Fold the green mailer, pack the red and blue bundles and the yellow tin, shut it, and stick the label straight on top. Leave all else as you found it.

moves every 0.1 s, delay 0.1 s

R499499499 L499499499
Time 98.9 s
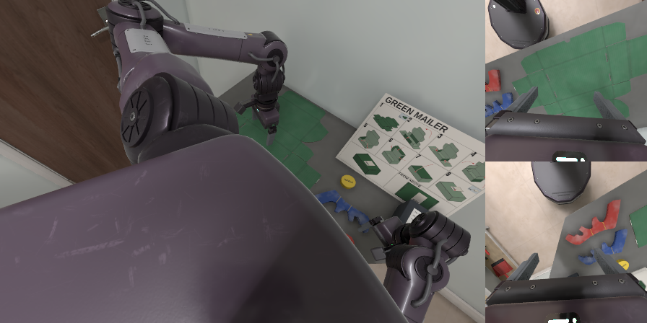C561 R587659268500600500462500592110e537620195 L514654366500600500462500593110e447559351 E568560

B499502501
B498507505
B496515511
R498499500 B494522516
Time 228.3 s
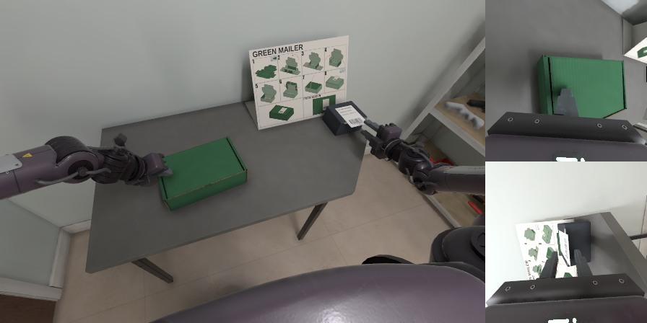C554 R609642398478526594508597476032e612566287 L439642344530583547587456521000e379550257 E483553

R495502514
R497500508
R498499504
hold
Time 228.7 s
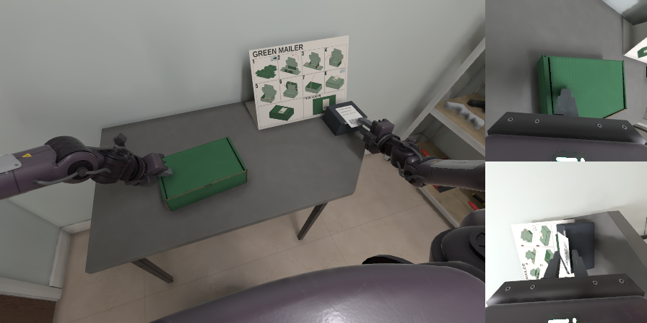C554 R608643403478525594508597476022e610568290 L439642344530583547587456521000e379550257 E483553

hold
R499499499500500500478
hold
hold
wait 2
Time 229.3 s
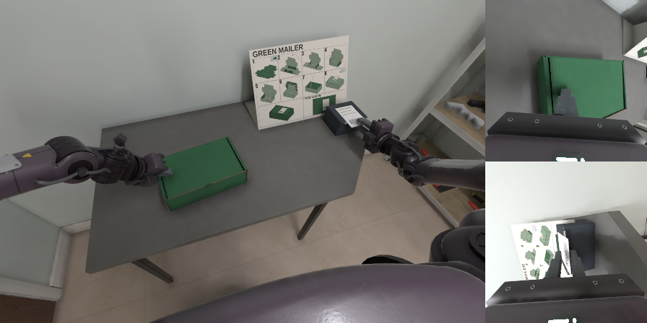C554 R608643403478526594508597476010e610568290 L439642344530583548587456521000e379550257 E483553

hold
hold
hold
R500497497
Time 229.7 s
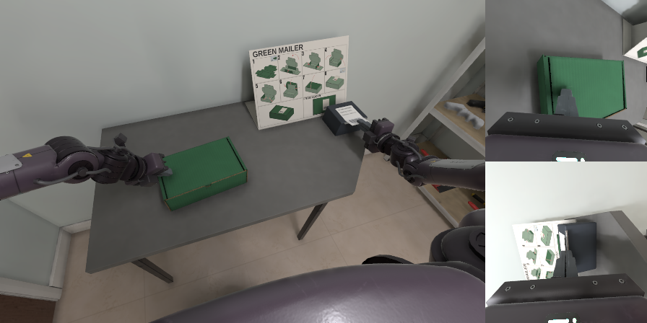C554 R608642404478525595507597477000e610568290 L439642345530583548587456521000e379550257 E483553

R500490494
R502478490
R503467486
R501463481500500500500
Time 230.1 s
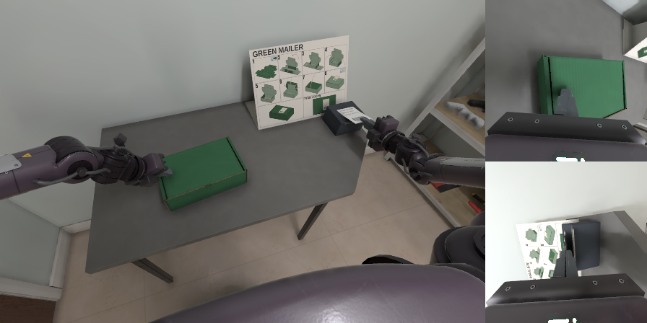C554 R609634400479525594508597476000e615561284 L439642344530583547587456521000e379550257 E483553

R496464476
R480474477500499500500
R461485480
R447493482500498500500
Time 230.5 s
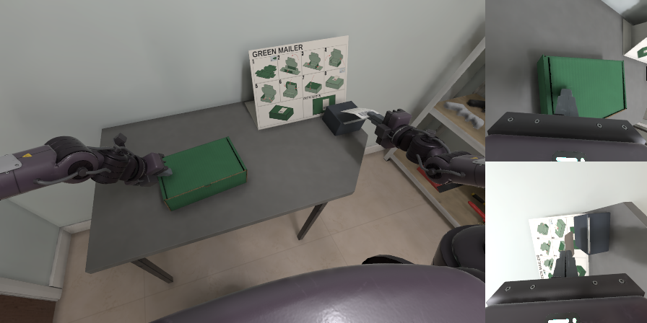C554 R600623391478526594508597476000e621552271 L439642345530583548587456521000e378550257 E483553

R441497483500498500500
R439499482500498500500
R439498482500498500500
R439498482500498500500
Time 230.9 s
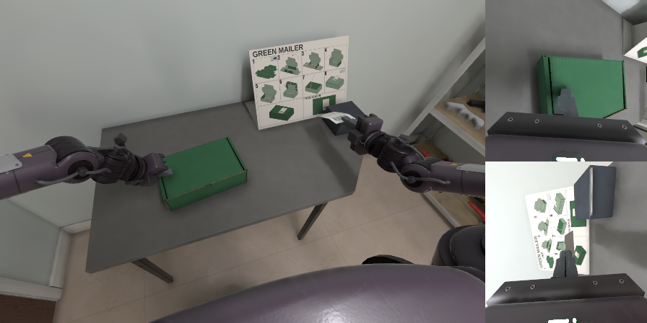C554 R575622383476526593509597475000e621552272 L439642345530583548587456521000e379550257 E483553

R439498482500498500500
R439498482501498500500
R439498482501497500500
R441500481e486514529
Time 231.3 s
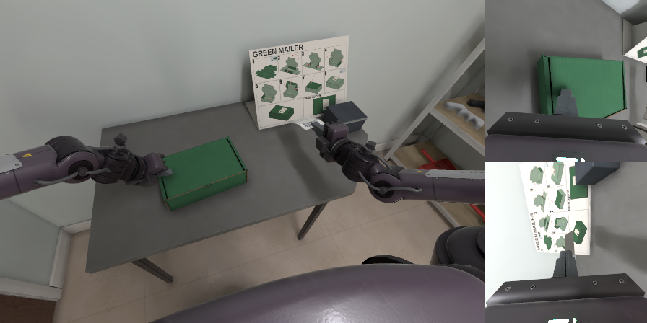C554 R548622375473526593509597476000e618557279 L439642345530583548587456521000e379550257 E483553

R444500481500498500500e482515532
R446500482e479517532
R449504481500499500500e476521531
R451503482500499500500e471524531
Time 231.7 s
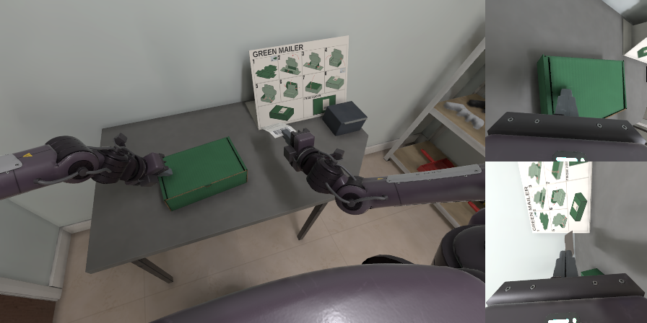C554 R524623367471526592510597476000e609565293 L439642345530583548587456521000e379550257 E483553

R451503482500499500500e467525530
R450503481e463527528
R451504481501499500500e459529525
R451504481501499500500e455530521
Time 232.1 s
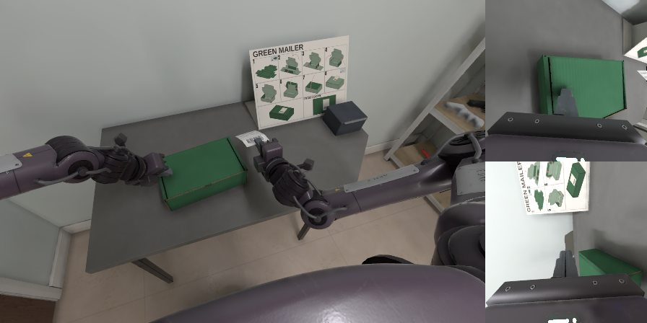C554 R506624361469526592510597476000e598573302 L439642345530583547587456521000e379550257 E483553

R451503481500499500500e455532513
R451503481500499500500e458539502
R451504480500499500500e460545491
R451504480500499500500e460545483
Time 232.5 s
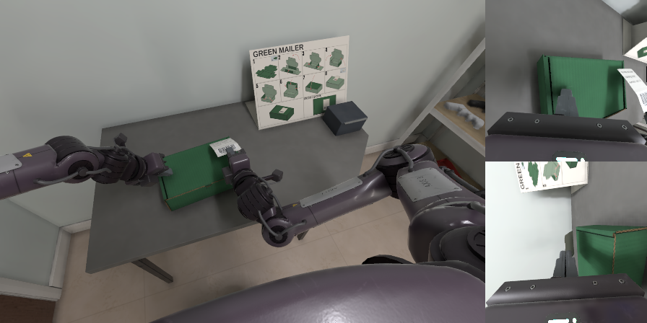C554 R481626351468526591511597476000e574593306 L440642345530583548587456521000e379549257 E483553

R455503482e462539479
R473501489e477523485
R492500496
L499504498
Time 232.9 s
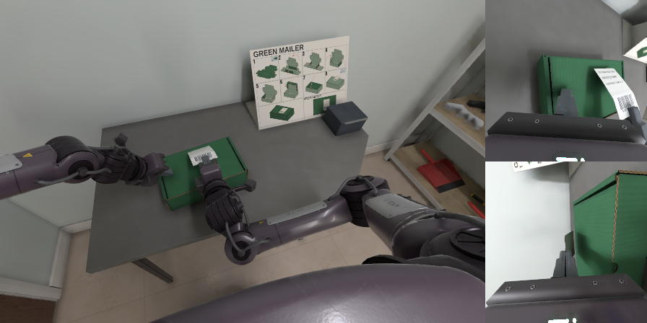C554 R469628347468526591511597476000e564605300 L440642345531582548587455521000e380550257 E483553

hold
hold
R500499499
R499503500
R498509501500502500500e495511490
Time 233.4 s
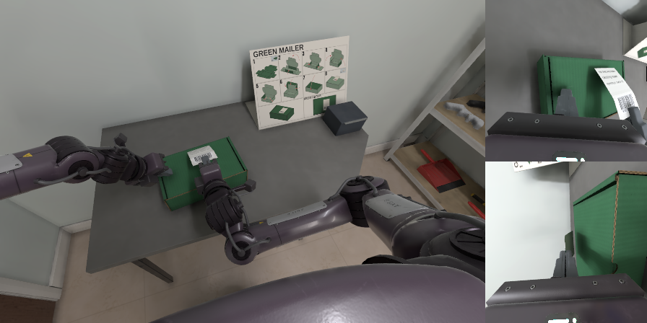C554 R469628347467526591511597477000e564605300 L440642345530583548587456521000e379550257 E483553

R498512501500503500500e494515485
R499510499e497510488
R501509498e501508489
R502512496e503510486
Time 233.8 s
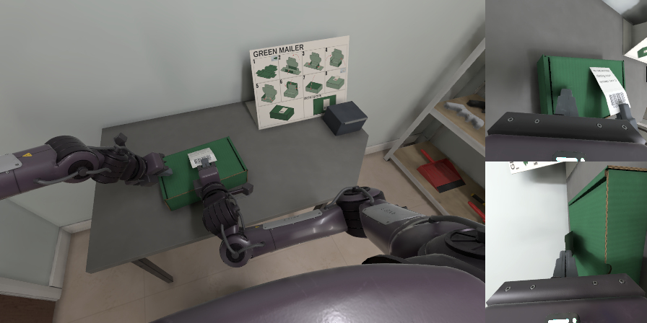C554 R468632348470526592510597476000e563610294 L440642345530583548587456521000e380550257 E483553

R503514495e503511484
R502516495e503510483
R502513497500500500513e502508486
R501506498
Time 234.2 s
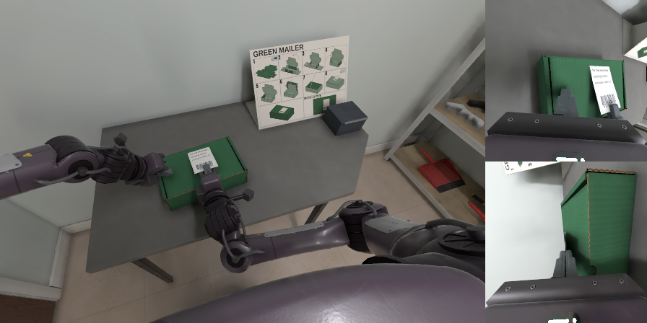C554 R469639346470526592510597476000e564615287 L440642345530583548587456521000e379550257 E483553

hold
hold
hold
hold
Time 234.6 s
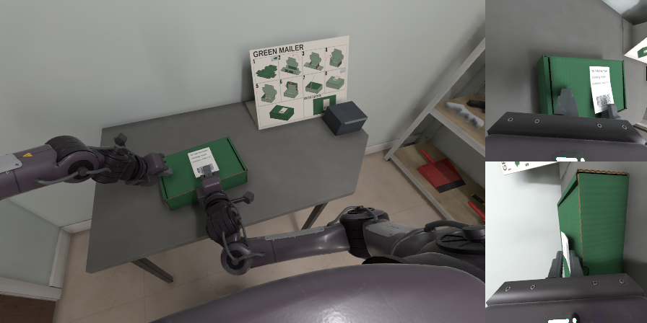C554 R469640346470526592510597476013e564615287 L440642345530583548587456521000e379550257 E483553

R504498491e503503493
R509495478e508509480
R513490472e510511473
R511486476e509509476
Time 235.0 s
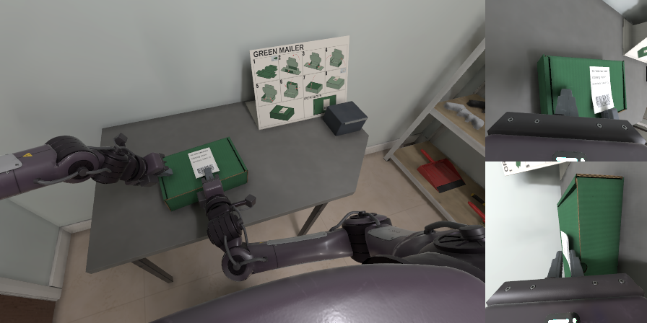C554 R472638340470526592510596476013e567618279 L440642345530583547587456521000e380550257 E483553

R507487485e505505484
R503493494e502502493
hold
hold
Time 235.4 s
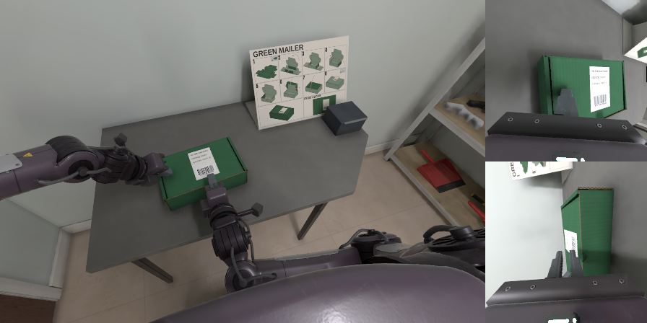C554 R474634335470526592510597476013e568619275 L440642345530583548587456521000e379550258 E483553

hold
hold
R501500499
hold
R501500499
R501500499
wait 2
R495500515493494497487e510495505
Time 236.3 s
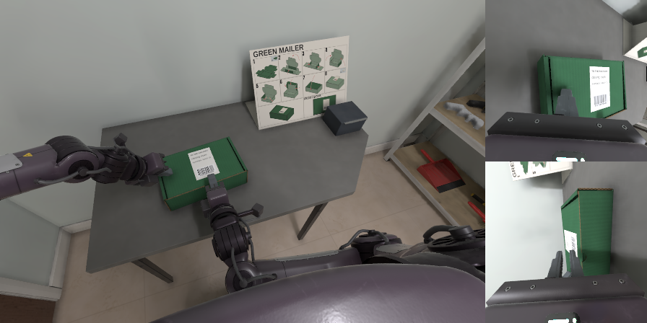C554 R474634334470526592510597476013e568619275 L440642345530583547587456521000e379550257 E483553

R490500530486488493500e520488515
R491498533485487491500e522483521
R493498528487489492500e516487515
R493498524488490493500e506497501
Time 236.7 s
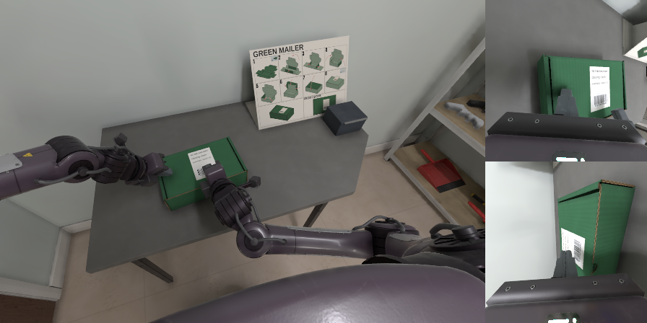C554 R470634347460547578526588461000e575614281 L439642345530583547587456521000e379550257 E483553

R493498522489490494500e492509488
R494499523489491494500e473518480
R495501525488490493500e449522478
R495503527486489492500e431517486
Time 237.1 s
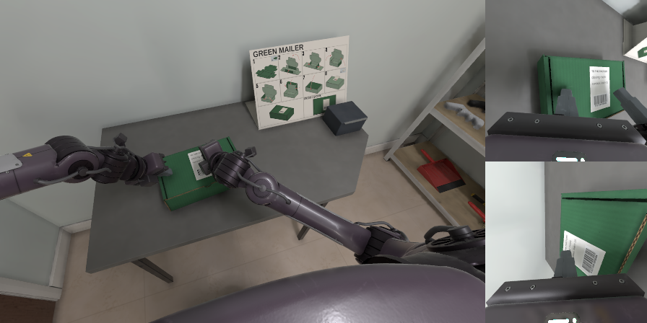C554 R467634357456561565539579452000e571618277 L439642345530583547587456521000e379550257 E483553

R494506526486489492500e429505502
R494510525491493496500
R496516523497497499500
R500516514
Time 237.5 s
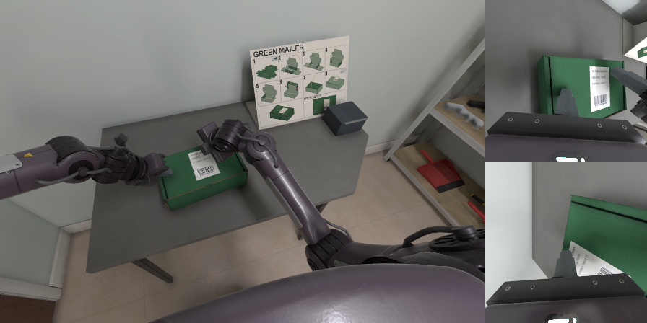C554 R465639370454574548551567446000e545620277 L440642345531583547587456521000e380550257 E483553

R501511504
R492506491
R482505481
R475505473
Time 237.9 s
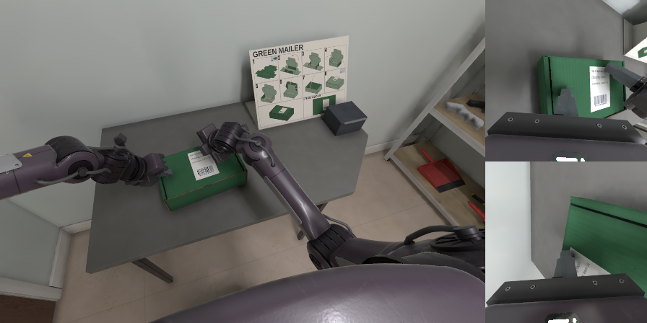C554 R461641368454573550551568447000e547620278 L439642344530583547587456521000e379549257 E483553

R476506473
R495506482
R517506491
R532506497
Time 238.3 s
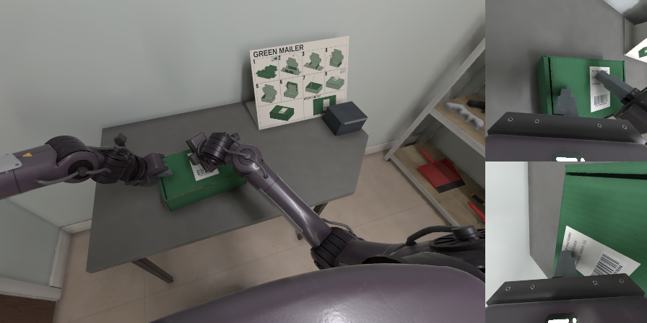C554 R458642362453573550551568447000e549621277 L440642344530583547587456521000e380549257 E483553

R536506498e506506483
R518506492 L498505498
R495506482
R481506475
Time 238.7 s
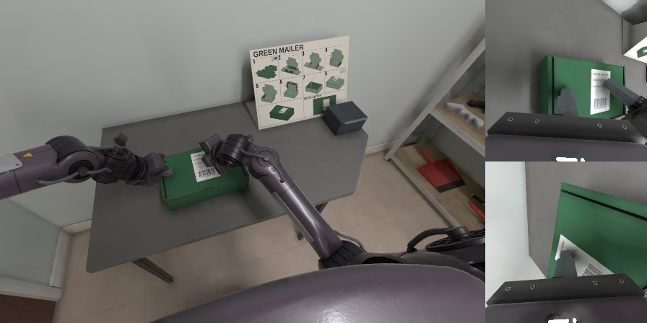C554 R465641359453573550550568447000e552623270 L439642344530583547587456521000e379550257 E483553

R476507472
R494507481
R516507490
R532507496
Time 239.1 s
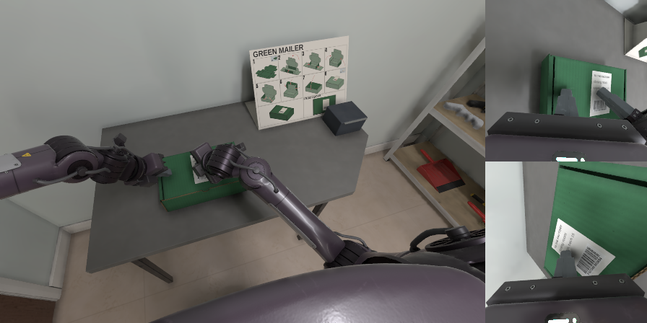C554 R463642352453573550551569448000e556623269 L440642345531583547587455521000e380549258 E483553

R537507498e505504478
R519507491
R496507482
R482507475
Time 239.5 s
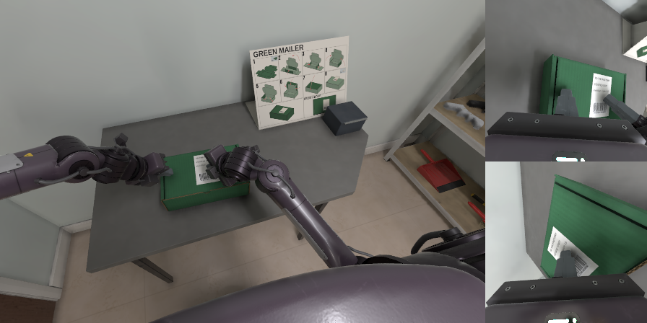C554 R469642349453573550550569447000e559624263 L439642345530583547587456521000e379550257 E483553

R476507472
R485500479
R498493488
R503490495e498500500
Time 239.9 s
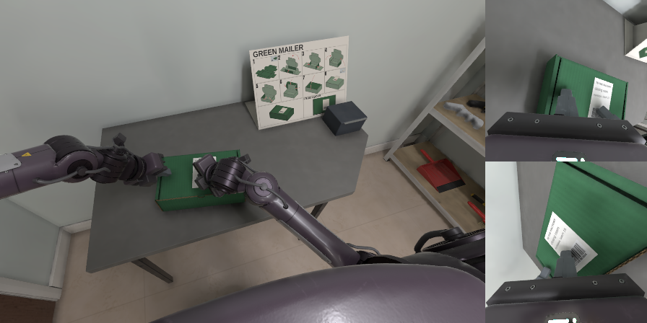C554 R465641341454574549551567447000e561624264 L439642345530583547587456522000e380549257 E483553

Re507495515
Re512491525
Re513489527
Re513487528
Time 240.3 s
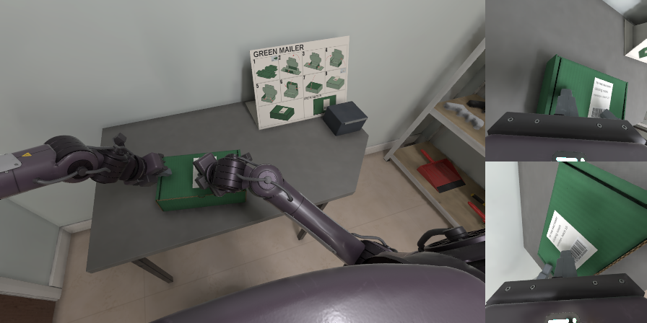C554 R465639340454574549551567446000e567620273 L439642345530583547587456522000e380549257 E483553

Re512485529
Re511483530
Re510481530
R504498500500500500540e511480527 L502502499499500500540
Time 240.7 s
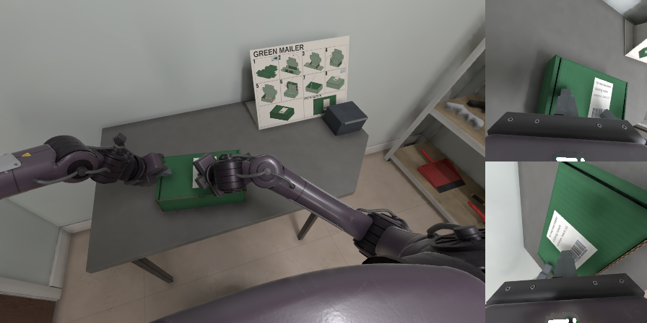C554 R465639340454574549551567447000e573612286 L439642345530583547587456522000e380549257 E483553

R523489500500500500540e519484512 L501488498499501500540
R546478501500500500540e530487498 L499472495500501500540
R557473499500499500540e538482495 L491466483501501500540
R559472498500499500540e541475495 L482471468500500500540
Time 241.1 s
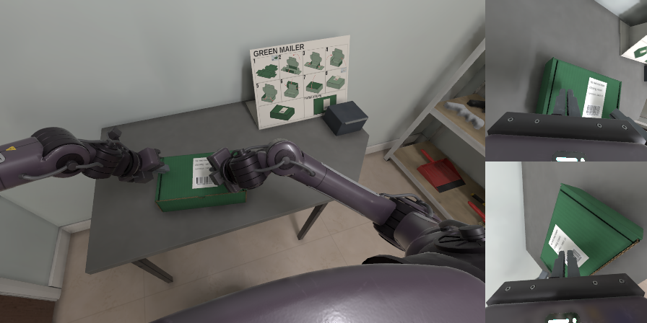C554 R481631340454574549551567447019e585605287 L437633341530583547588456521018e376545251 E483553

R558471499499500500540e543470492 L477476462500500500540
R554473500499500500527e543466489 L475478462500500500528
R534483501500500499500e528476492 L475479462
R513494500e508491498 L477480464
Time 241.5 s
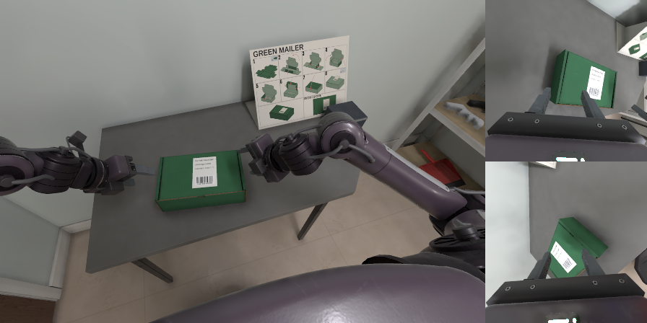C554 R502621341454574549551567446060e602592284 L426623325530583547588456521060e369543230 E483553

L485487477
L494496491
hold
hold
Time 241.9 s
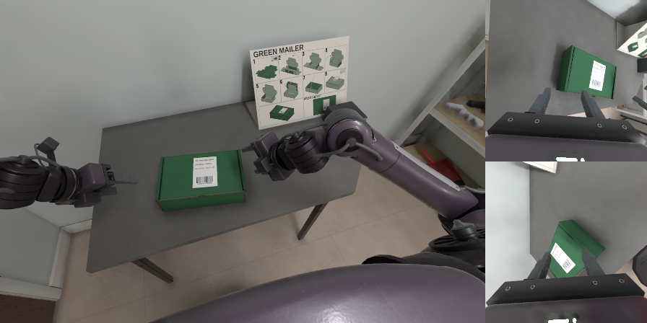C554 R503621341454575549552567446060e603592284 L423620319530583547587456521060e368543222 E483553

hold
hold
hold
R501499499
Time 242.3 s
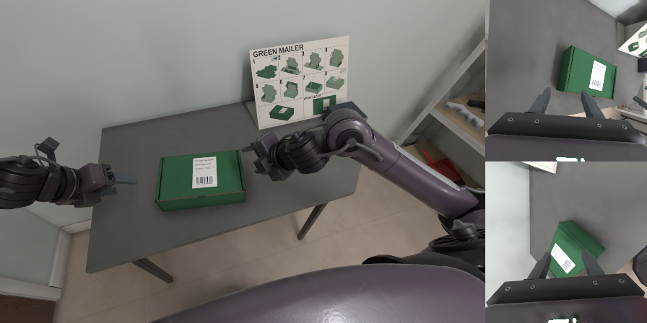C554 R503621341454574549552567446060e603592284 L423620319530583547588456521060e368543222 E483553

hold
R501500499
hold
hold
R488506499500504501460 L509507507500504500460
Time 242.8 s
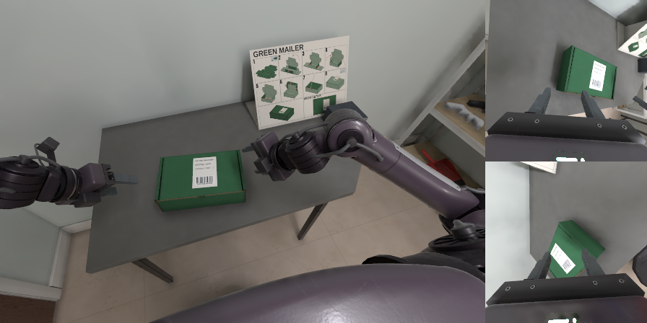C554 R503621341454574549552567446060e603592284 L423620319530583547588456521060e368543222 E483553

R475512500500508501460 L518514515500508500460
R469514502500509500460 L521517518500509500460
R469514502500509499500 L520516518500509500460
R469513499500509500500 L520516517500509499460
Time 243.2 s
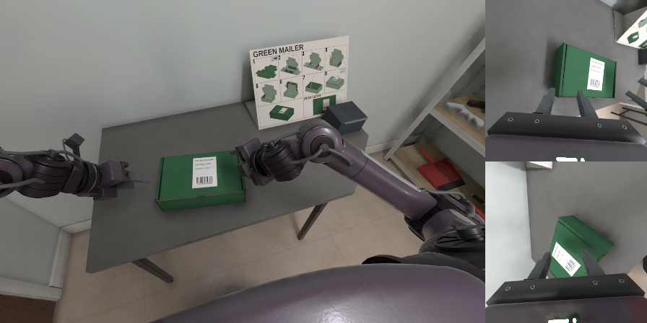C554 R491627342461575554544567440048e589602288 L431627326536583542590457510029e370543235 E483553

R470513498501509500460 L521515516500509500471
R472514499501509500467 L520515515501509500500e513502533
R474516500500508500500 L518516514501508500500
R479520501500505501500 L512520509500505500500
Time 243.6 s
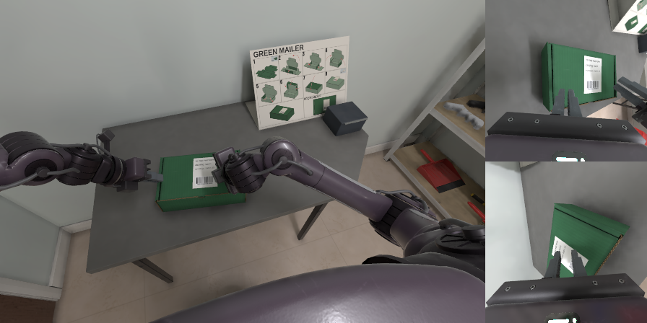C554 R479634342468574558537567435015e579607290 L438634333541583538590456499000e374544246 E483553

R486523501 L506523503
R495520501 L502521500
R497513499 L501516499
R489506494 L500509499
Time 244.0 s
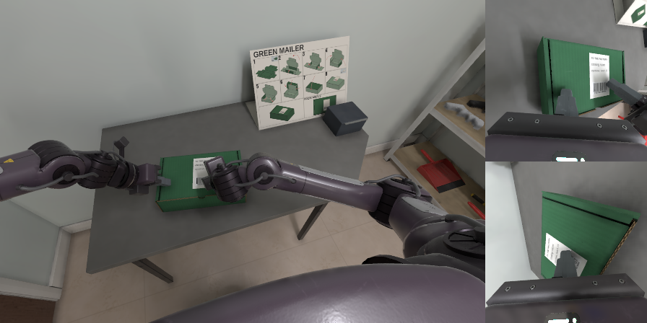C554 R474643343469574560534567435000e578601298 L441643335542583537590456496000e377549253 E483553

R476505488
R466506484
R468506484
R490506488
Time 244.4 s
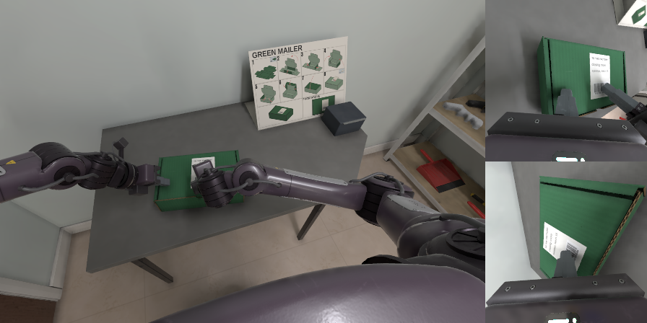C553 R464643339470574561534568435000e568604300 L439643336542583537590457496000e376549254 E483553

R513506492
R529506494
R537505497 L501506498
R531498497
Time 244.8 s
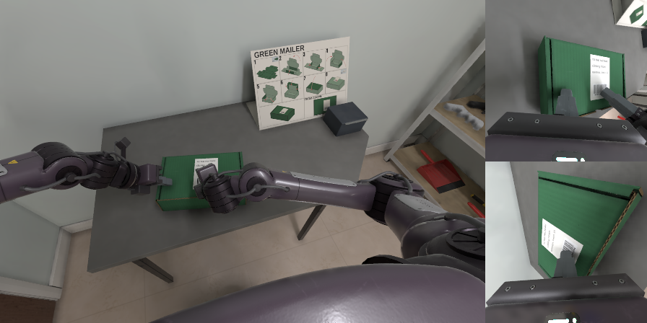C554 R472642337467573560534568435000e579601299 L441643336543582537589455495000e377549254 E483553

R523489496499500498540 L498503497
R527477493499500499540 L497488497
R535474491500501499540e510523464 L497474497
R526483492500501499540e505512483 L499476498
